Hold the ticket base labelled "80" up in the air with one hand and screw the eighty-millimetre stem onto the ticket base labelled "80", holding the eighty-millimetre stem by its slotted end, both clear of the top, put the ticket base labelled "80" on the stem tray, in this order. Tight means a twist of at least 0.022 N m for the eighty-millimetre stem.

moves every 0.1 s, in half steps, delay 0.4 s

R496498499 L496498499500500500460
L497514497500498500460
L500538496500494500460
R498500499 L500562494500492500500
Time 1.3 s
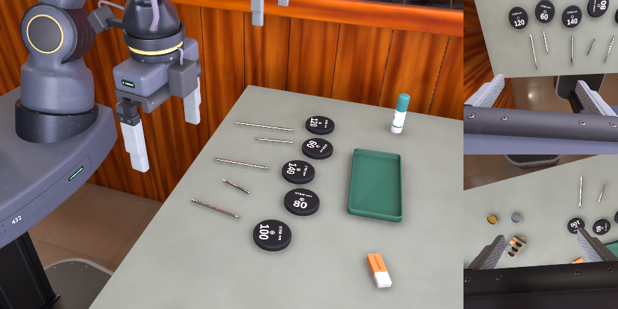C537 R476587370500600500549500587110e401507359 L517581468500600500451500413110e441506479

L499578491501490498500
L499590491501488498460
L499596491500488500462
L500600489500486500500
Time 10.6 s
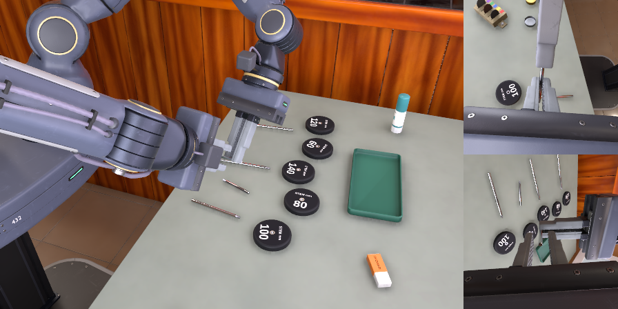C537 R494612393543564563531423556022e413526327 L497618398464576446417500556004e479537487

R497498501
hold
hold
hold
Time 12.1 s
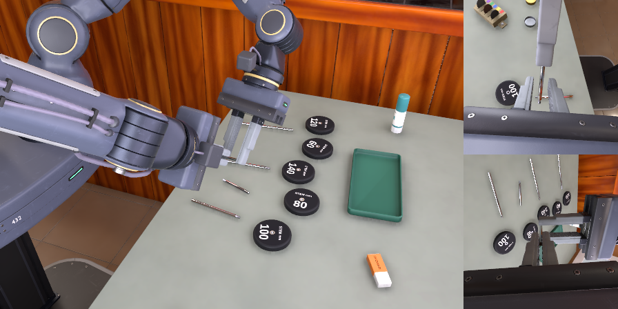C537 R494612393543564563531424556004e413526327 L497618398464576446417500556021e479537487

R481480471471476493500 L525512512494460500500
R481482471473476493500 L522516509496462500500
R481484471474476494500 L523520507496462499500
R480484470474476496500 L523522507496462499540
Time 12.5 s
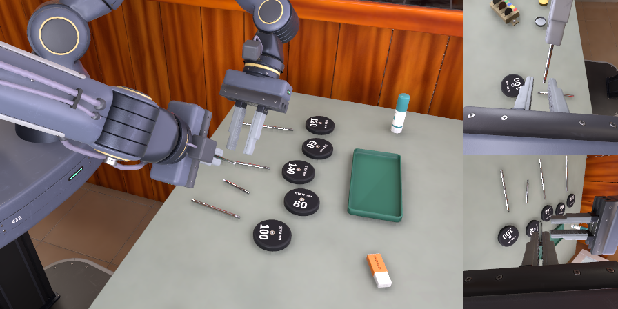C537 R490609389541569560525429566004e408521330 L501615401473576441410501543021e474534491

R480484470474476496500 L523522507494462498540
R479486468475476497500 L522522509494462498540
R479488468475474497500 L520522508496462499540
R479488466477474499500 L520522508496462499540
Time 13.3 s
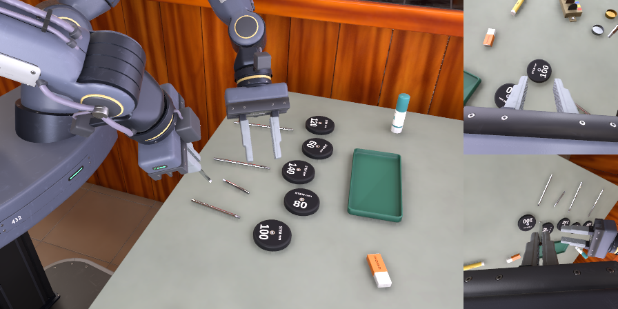C537 R483602376528587541490460591004e400512338 L512624405512571431401504486046e470533497

R479490466478470502500 L522522511496460499500
R479490466480470503500 L522522511496460499500
R479488466481472503500 L520520510496462499500
R479490466481472505500 L521520513496462499500
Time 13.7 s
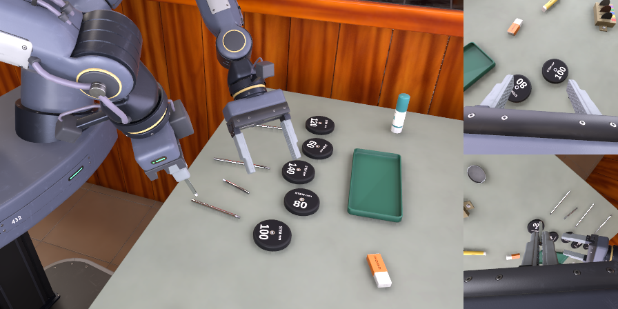C537 R479600369521593531470476592004e397510339 L517629407532568434409503458086e472536497

R479490468481470505500 L520522515494462498500e526536493
R479488466482468508500 L514518512496470499500e521534496
R479488466482470508500
R479488466484470509500 L500498500
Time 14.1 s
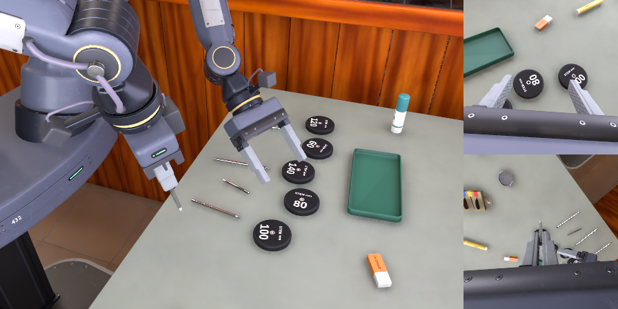C537 R475598361514597520451489586004e395509339 L522634410551566444425502434086e476539495

R479488466484470509500 L498496499500500500500
R483492474486476507500 L498498499
R490496487
hold
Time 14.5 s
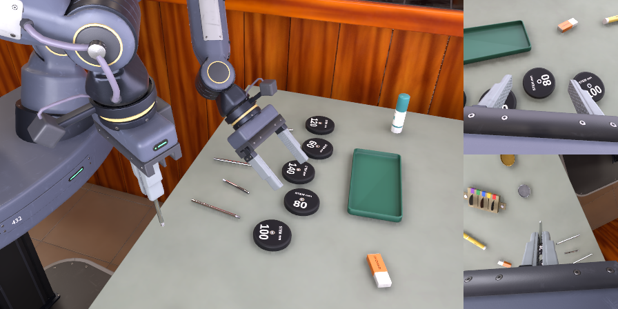C537 R471596354505599509432497574004e395509339 L525638412562564454440500420086e480545494

hold
hold
R497498501500454500500 L507510494500500500497
R497498501500408500500 L516524487500500500497
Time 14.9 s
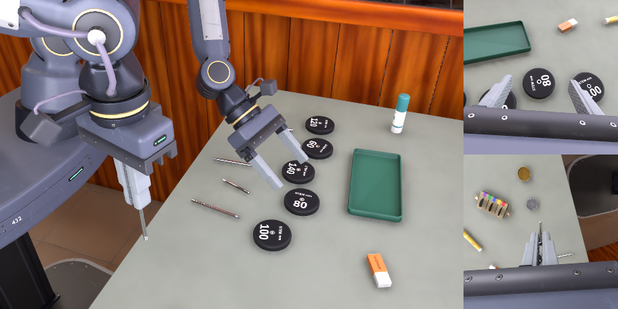C537 R468594348500600500421500561004e394509339 L525638412562564454441500420086e480545494

R498500499500392500500 L520536482
R498500499500388500500 L521540485
R497498501502390501500 L516536487
R497498501502388501500 L510532491
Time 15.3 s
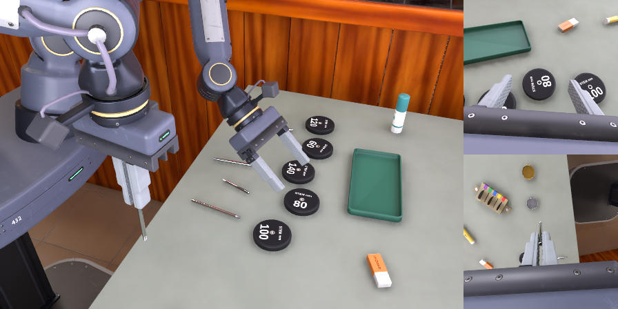C537 R468594348500600500409500542004e395509339 L527639411561564454441500420086e481546493

R496500499501390498500 L507526494
R496500499501398498500 L503520497
R498498499500436500500
hold
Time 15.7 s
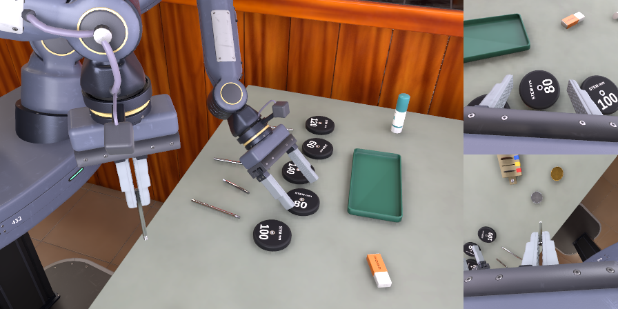C537 R468594348499600500408499461004e395512334 L531648408561564454440500420083e486555491

R497498501
L497498501500500500460
L498500499500500500460
L498500499500500500460
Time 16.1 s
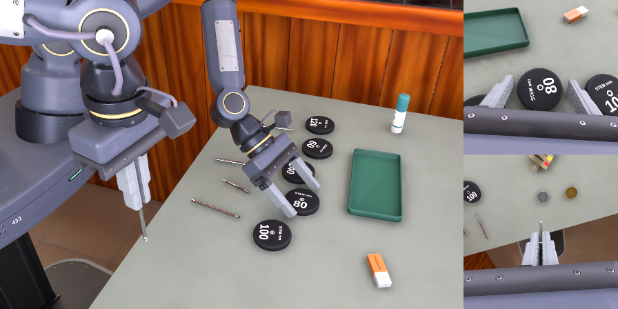C537 R468594348499600500446500416004e395514330 L532652407561564454440500420083e488559490

R498498499500498500500 L498498499
hold
L498498499500500500460
L498498499500500500490
L498498499500500500490
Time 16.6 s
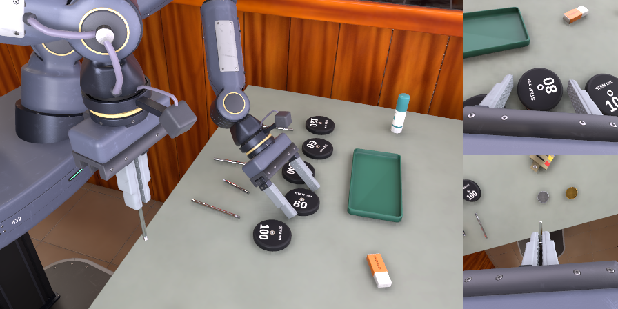C537 R468594348499600500445500416004e395514330 L532652407561564454440500420083e488559490

L498498499500500500490
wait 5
R510502519501488498500 L496478499
R524504538501474498500 L493456497e488466504
R533506546500466500500 L483440489499506497500e483450500
R535504546500464500500 L467436476499512497500e480444490
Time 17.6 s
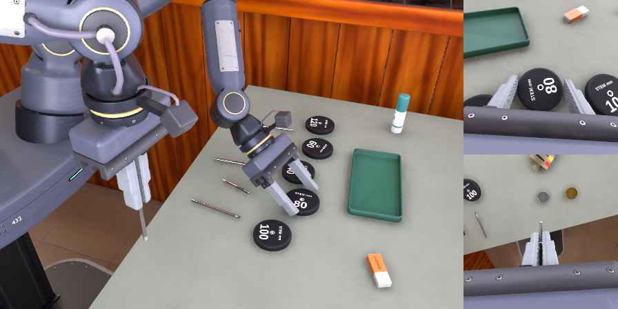C537 R468594348499600500446500416004e395514330 L532652407561564455441500420069e488559490

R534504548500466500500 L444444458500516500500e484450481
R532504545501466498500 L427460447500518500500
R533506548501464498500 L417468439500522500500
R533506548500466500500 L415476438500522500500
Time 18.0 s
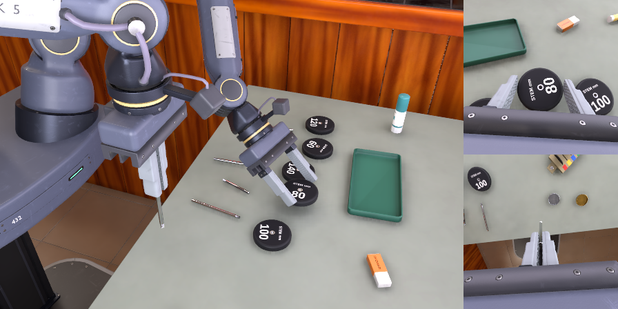C537 R474595356499600500464500407004e401516331 L530643406560564453438500421069e486553490

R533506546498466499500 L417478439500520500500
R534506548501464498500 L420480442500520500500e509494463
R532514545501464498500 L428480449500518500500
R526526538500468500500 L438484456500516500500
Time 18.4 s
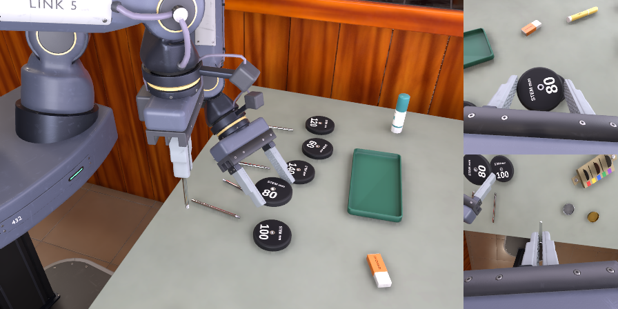C537 R481596366499600500489500401004e410520334 L514635394553565445428500431069e484544485

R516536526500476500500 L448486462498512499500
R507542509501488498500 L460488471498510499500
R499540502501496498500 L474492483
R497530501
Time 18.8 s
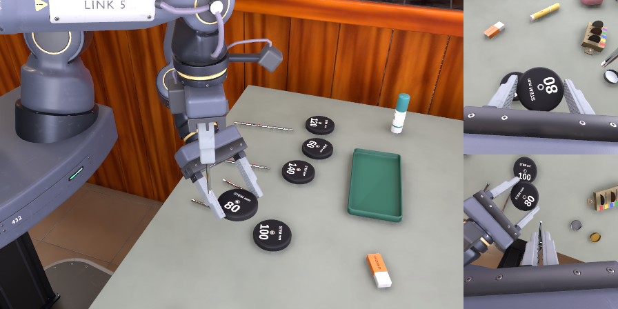C537 R489599376499600500515500401004e420525339 L498631382544565438419500442069e485541476

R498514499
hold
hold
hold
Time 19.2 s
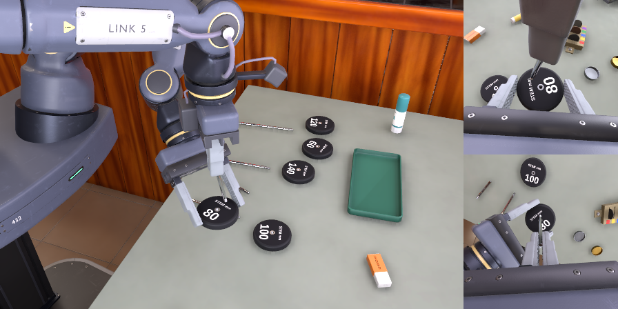C537 R491608379500600500524500403004e425530340 L492630377541564435415500447069e486540471

R494494500497500512500
R492490499495498524500
R494494500495498524500
R495500502496500516500
R496502500497500507500
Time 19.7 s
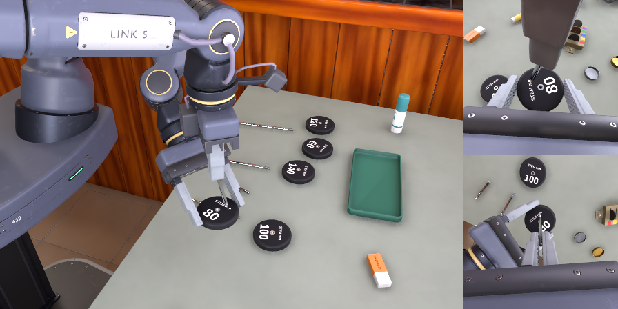C537 R491609379500600500524500403004e425530340 L492630377541564435416500446069e486540471

R496500500499500502500
hold
hold
R500502500
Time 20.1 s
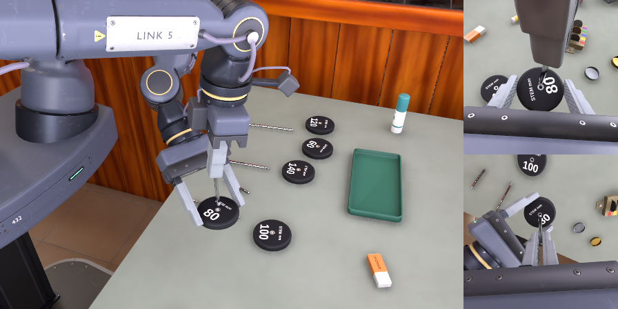C537 R490608379485599496524500403004e431535345 L492630377541564435416500446069e486540471

R500504500
R498508499
R498508499
R498508499
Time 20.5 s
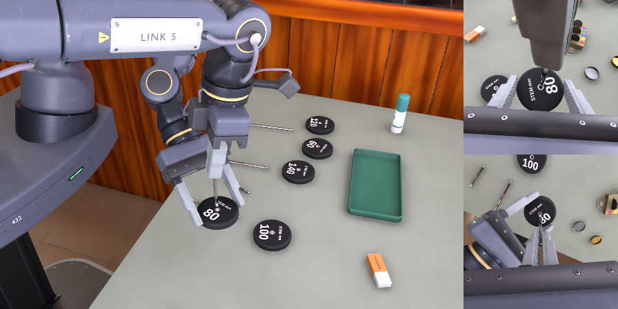C537 R490609379484599496524500403004e431535345 L492630377541564435416500446069e486540471

R497508501
hold
hold
R496500499
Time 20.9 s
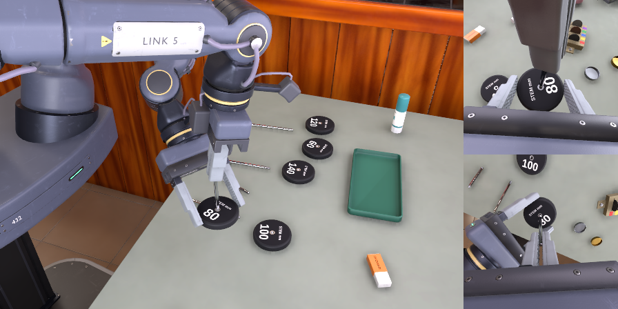C537 R490610379484599496524500403004e432536345 L492630377541564435416500446069e486540471

hold
R496500499500508500500
R497500501500546500500
R497500501500588500500
R497500501500608500500
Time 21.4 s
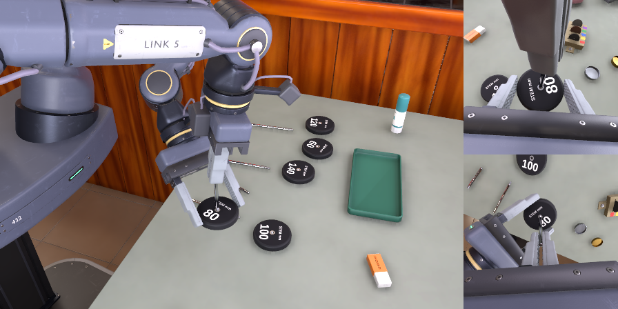C537 R490611379484599496524500403004e432536345 L492630377541564435416500447069e486540471

R497500501500612500500
R497500503500610500500
R497500503500610500500
R497500501500612500500
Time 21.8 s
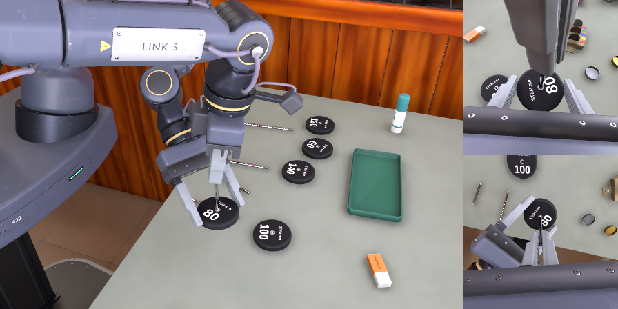C537 R490611379483599502491500400004e431535345 L492630377541564435416500447069e486540471

R499500502500614500500
R500500500502612501500
R500500500502612501500
R500500500500612500500
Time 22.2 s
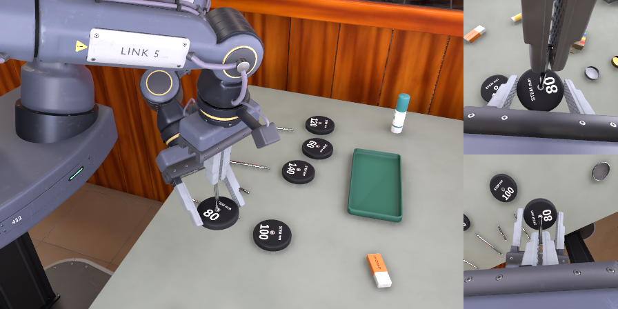C537 R490611379490599513420500440004e426530343 L492630377541564435416500447069e486541471

R500500500499614502500
R500500500501612503500e482472555
R499500497500610500500
R498500499500612500500
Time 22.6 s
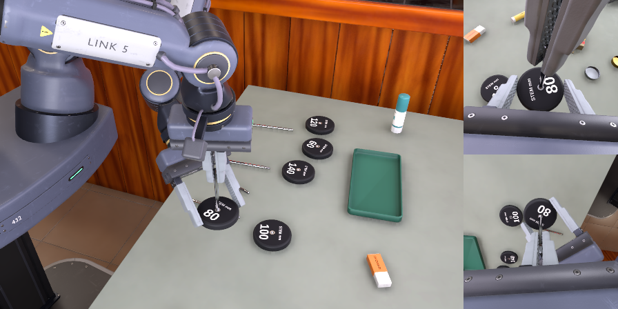C537 R491611379503598517402500519005e420523346 L492630377541564435416500446069e486540471

R499500497500612500500
R499500497502612501500
R497500497502610501500
R496500499500612500500
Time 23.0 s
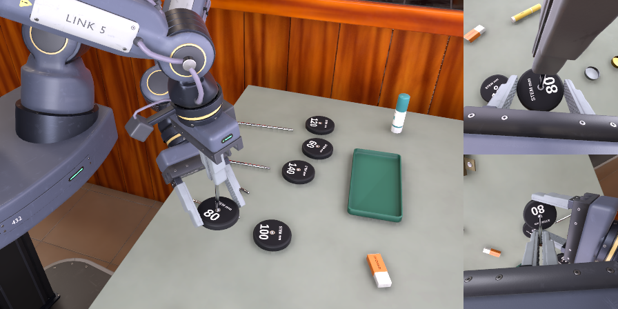C537 R491612379515599509448500586004e416516357 L492630377541564435416499446069e486540471

R496500499500612500500
R496500499500614500500
R496500499500610500500
R494500498500612500500
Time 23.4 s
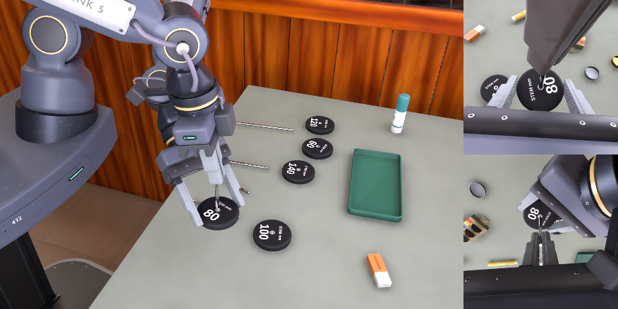C537 R491611379516599496529500596005e414514372 L492630377541565435416500446069e486540471

R494500498501612498500
R496500499501612498500
R496500500500610500500
R496500500500612500500
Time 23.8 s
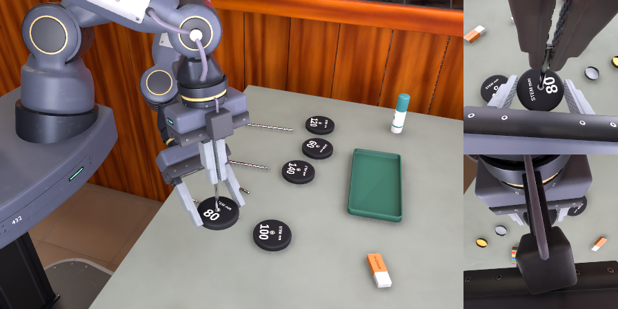C537 R491611378507599485590500543005e417518386 L492630377541564435416500446069e486540471

R496500500498606499500
R496500500498566499500
R496500499500524500500
hold
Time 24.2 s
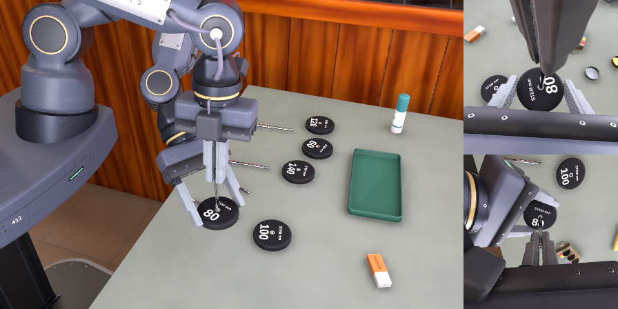C537 R490612378493599485592500462005e421525394 L492630377541564435416500446069e486540471

R496500499
R496500499500498500510
hold
hold
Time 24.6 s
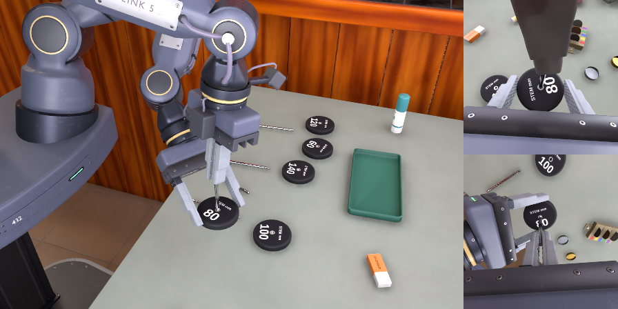C537 R490611379487599490562500422005e424528395 L492630377541564435416500447069e486541471

hold
R498498499500492500500
R498498499507454499500
R498498499515414500500
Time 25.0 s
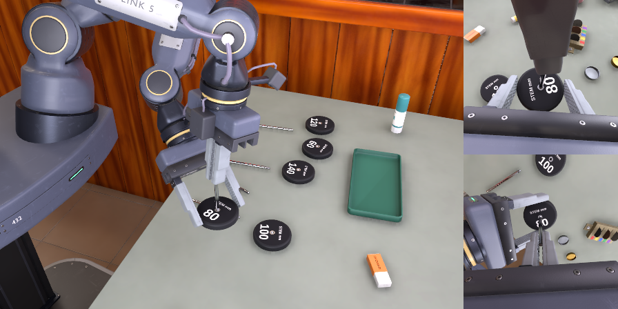C537 R490612379487599490562500422005e424528395 L492630377541564435416500447069e486540471

R496498499517394500500e492474462
R496498499517388500500
R498498499514388497500
R500498500513388494500
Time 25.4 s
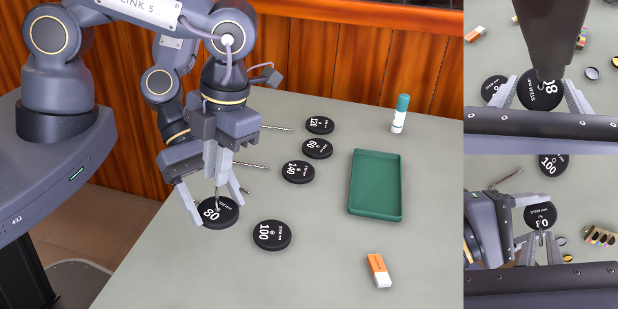C537 R490612379488599490573502431015e424527394 L492630377541564435416500446069e486540471

R499498502511390494500
R499498502509388495500
R497498501505388498500
R498498499503388499500
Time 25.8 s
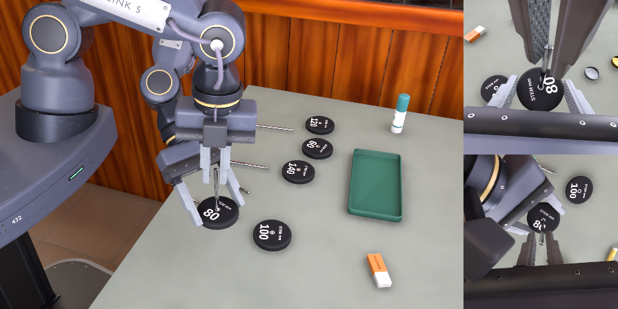C537 R490612378495600495600506507015e421521385 L492630377541564435416500446069e486540471

R498498499500386500500
R498498499500386500500
R498498499500390500500
R496498499500390500500e503506471
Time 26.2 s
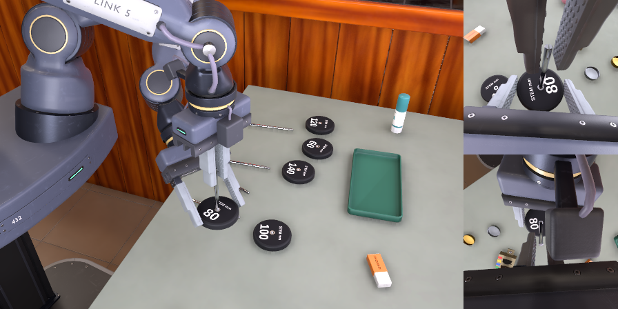C537 R491612379500600500563500578015e420518374 L492630377541564435416500446069e486540471

R496498500500388500500
R496500500500388500500
R498500499500390500500
R498498499500388500500
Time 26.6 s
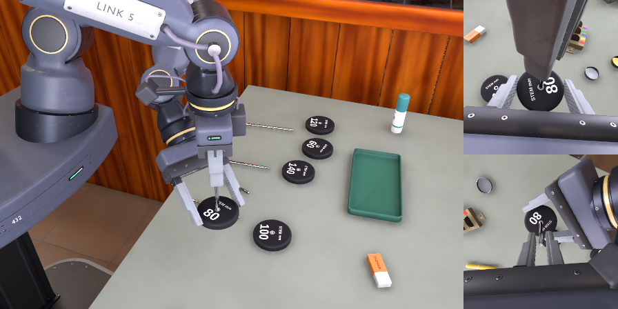C537 R491612379500600500484500599015e421519366 L492630377541564435416500446069e486540471

R498498499500390500500
R496498499500386500500
R496500499500388500500
R497500501500390500500
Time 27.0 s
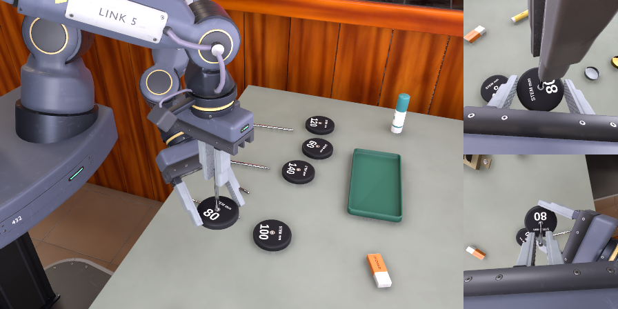C537 R491612379500600500415500553015e422521359 L492630377541564435416500446069e486540471

R497498501500388500500
R498498499502388501500
R496498499502388501500
R496500499500390500500
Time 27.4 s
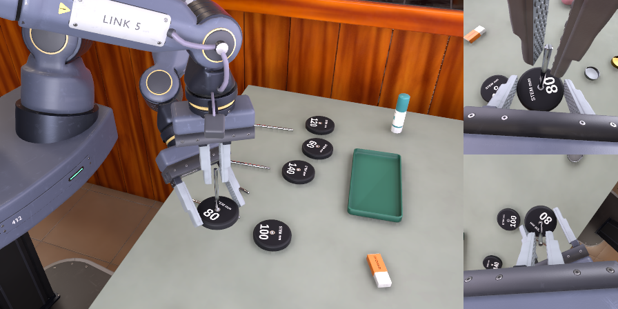C537 R491612379500600500403500474015e423523352 L492630377541564435416500446069e486540471

R497500501501388498500
R497498501501398498485
R496498499500436500500
R498498499500476500500
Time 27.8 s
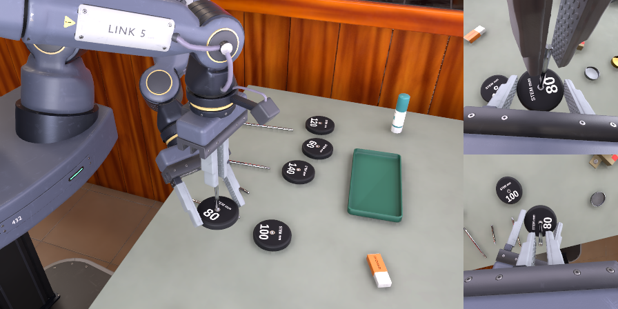C537 R491612379499600500455500411015e424527346 L492630377541564435416500446069e486540471

R498498499500496500500
hold
hold
hold
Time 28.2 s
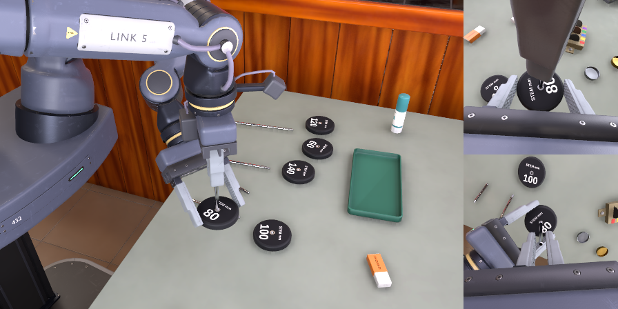C537 R490612379500600500522500403015e425530342 L492630377541564435416500446069e486540471

hold
R498498499500546500500
R498498499500594500500
R498498499498610499500
R498498499498610499500
R498498499498610499500
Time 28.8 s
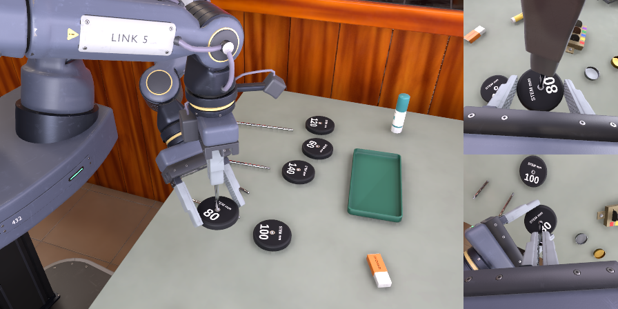C537 R491612379500600500524500403005e426530342 L492630377541564435416500446069e486540471

R498498499500614500500
R496498499500614500500
R496498499498612499500e494482536
R498498499498612499500
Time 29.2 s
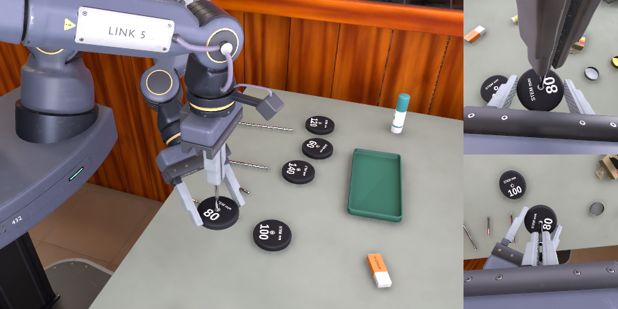C537 R491612379499600500452500412005e424527346 L492630377541564435416500446069e486540471

R498498499500612500500
R498498499500612500500
R496498499500610500500
R496498499500612500500
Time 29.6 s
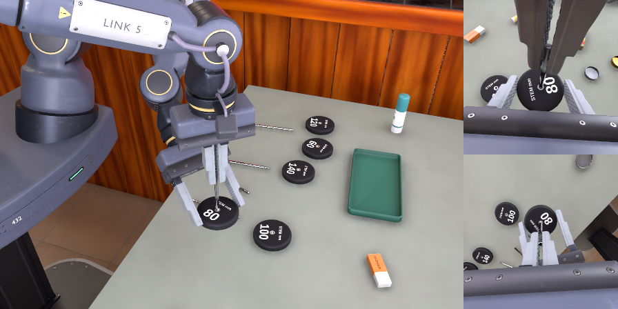C537 R491612379500600501402500478005e423523353 L492630377541564435415500447069e486540471

R496498499500612500500
R496498499500610500500
R498498499500612500500
R497498501500612500500
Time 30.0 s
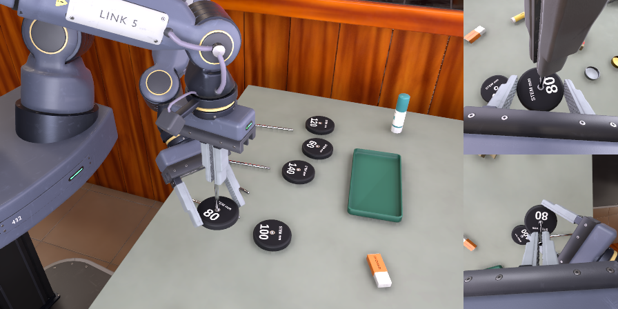C537 R491612379500600501418500558005e422520359 L492630377541564435415500447069e486540471

R497498501500614500500
R496498500500612500500
R496498499500612500500
R496498499500612500500e499504545
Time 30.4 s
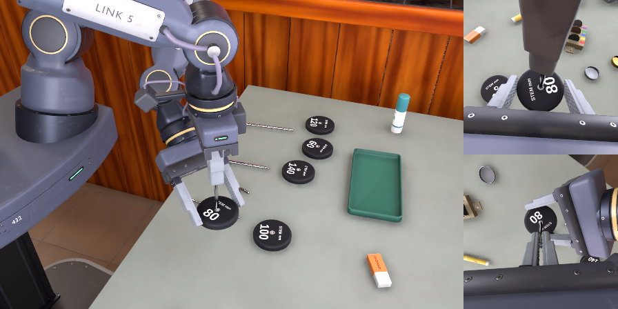C537 R491612379500600501487499599005e421519366 L492630377541564435415500447069e486540471

R498498499500612500500
R497498501498610499500
R496498500498608499500
R496498499500610500500
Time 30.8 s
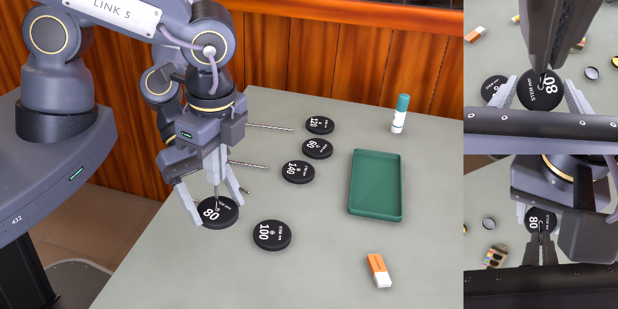C537 R491612379500600500566500576005e420518374 L492630377541564435416500447069e486540471

R496498499500612500500 L496498499502500501500
R498498499500612500500
R497498501498604499510
R497498501498566499500
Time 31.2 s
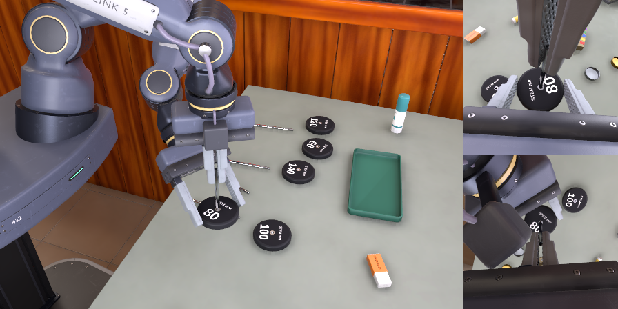C537 R491612379500600500600500503005e419519383 L492630377541564435416500446069e486541471

hold
hold
R498498499501500498500
L498496499
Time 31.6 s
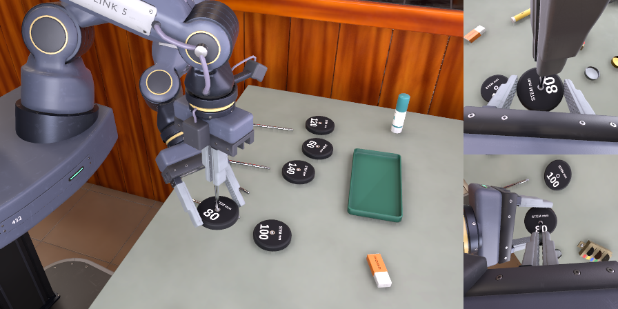C537 R491612379500600500570500429005e420522391 L492630377541564435416500446069e486540471

R496498499500500500500
hold
hold
R498498499500454500500
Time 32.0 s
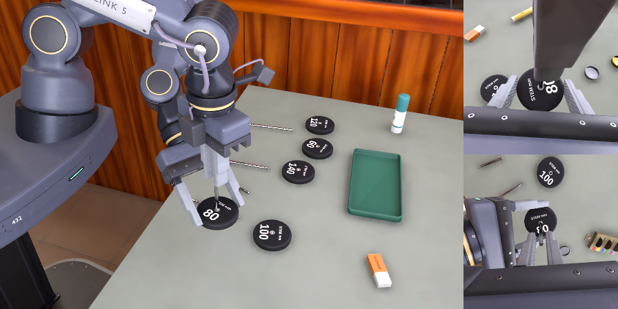C537 R491612379500600500562500422015e419522392 L492630377541565435416500446069e486540470

R498498499500408500500
R499498497500388500500
R496498499500388500500
R496498499500388500500
